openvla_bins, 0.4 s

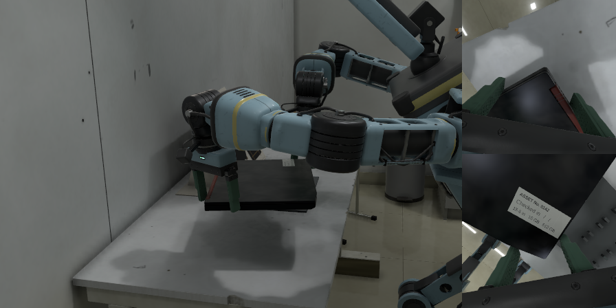R 198 21 1520, -5 98 19, -64 -18 75, 62. L -28 102 1228, 13 94 30, -65 -15 75, 101. Base. Camera 609, -4 -96 -28

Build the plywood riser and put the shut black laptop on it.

128 128 128 128 128 128 139 128 128 128 128 128 128 228 126 87 125
